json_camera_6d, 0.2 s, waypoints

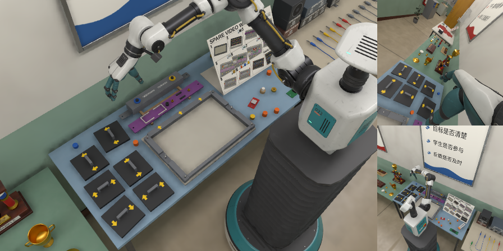R -217 -128 1204, 1 57 82, -80 49 -33, 96, tips 15 -12 123, 23 106 124, 6 106 125, -10 40 66, -22 39 60. Base. Camera 1367, -1 -57 -82
{"arm": {"position": [-0.217, -0.128, 1.204], "rotation": [0.596, 0.659, -0.458, -0.803, 0.495, -0.333], "gripper": 0.096, "thumb": [0.015, -0.012, 0.123], "index": [0.023, 0.106, 0.124], "middle": [0.006, 0.106, 0.125], "ring": [-0.010, 0.040, 0.066], "little": [-0.022, 0.039, 0.060]}, "base": [0.000, 0.000, 0.000]}

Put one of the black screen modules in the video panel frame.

{"arm": {"position": [-0.216, -0.129, 1.204], "rotation": [0.596, 0.658, -0.460, -0.803, 0.493, -0.335], "gripper": 0.096, "thumb": [0.015, -0.012, 0.123], "index": [0.023, 0.106, 0.124], "middle": [0.006, 0.106, 0.125], "ring": [-0.010, 0.041, 0.067], "little": [-0.021, 0.040, 0.061]}, "base": [0.002, 0.000, 0.051]}
